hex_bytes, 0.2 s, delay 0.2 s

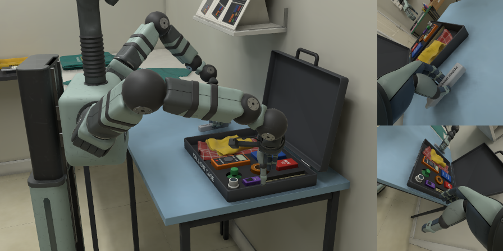R 180 547 1032, 0 100 0, 20 0 98, 75, tips 13 -5 104, 17 83 105, 3 83 106, -11 84 102. L 78 645 1642, -5 100 -2, -34 1 94, 17, tips 13 -25 104, 18 -55 105, 4 -54 105, -11 -53 102. Base. Camera 1484, -1 37 93, 100 2 0

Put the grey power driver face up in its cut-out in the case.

8008008008008008001198008008008008008008008008008008008007FD67D712800800800F8E800800800800800800800800800800800800800800800
